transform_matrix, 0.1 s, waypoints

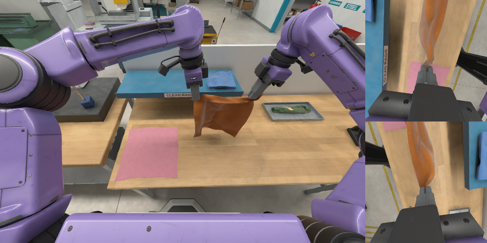R 493 -269 331, -1 17 -98, 100 3 -1, 3. L 484 -49 333, 1 -18 -98, -100 -3 0, 4. Base. Head 0 52. Camera 125 0 635, 62 0 -79, 0 -100 0
right matrix: -0.031 0.999 -0.013 0.493 0.984 0.033 0.173 -0.269 0.174 -0.007 -0.985 0.331; gripper: 0.003
left matrix: 0.029 -1.000 0.007 0.484 -0.984 -0.030 -0.178 -0.049 0.178 -0.002 -0.984 0.333; gripper: 0.004
base: 0.000 0.000 0.000
head: 0.002 0.907

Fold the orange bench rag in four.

right matrix: -0.029 1.000 -0.012 0.493 0.984 0.031 0.174 -0.269 0.174 -0.007 -0.985 0.331; gripper: 0.004
left gripper: 0.005
